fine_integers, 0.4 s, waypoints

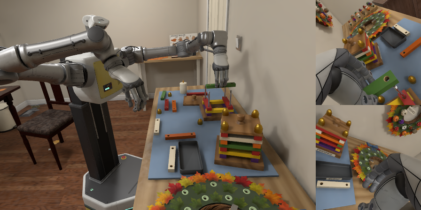R 544 -344 260, 0 0 -100, 98 -18 0, 30, tips 15 27 134, 25 73 135, 7 74 135, -11 74 132. L 734 101 205, 0 0 -100, -41 91 0, 19, tips 16 -33 134, 25 -68 135, 7 -68 135, -11 -68 131. Base. Camera 954 -881 558, -46 78 -42, 88 47 -8
54421,-34377,25977,24063,20141,32,2994,1477,2735,13388,2512,7313,13533,667,7384,13546,-1142,7413,13170,73394,10114,20536,6610,-30690,28,1890,1566,-3296,13418,2544,-6787,13527,669,-6826,13509,-1130,-6773,13104,0,0,0

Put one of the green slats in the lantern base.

54422,-34351,25986,24056,20134,21,2940,1516,2737,13405,2509,7252,13530,665,7387,13543,-1140,7417,13167,73325,10192,18171,6475,-30711,15,396,1765,-5383,12700,2377,-5577,13140,620,-6343,13306,-1129,-6444,12998,0,0,2
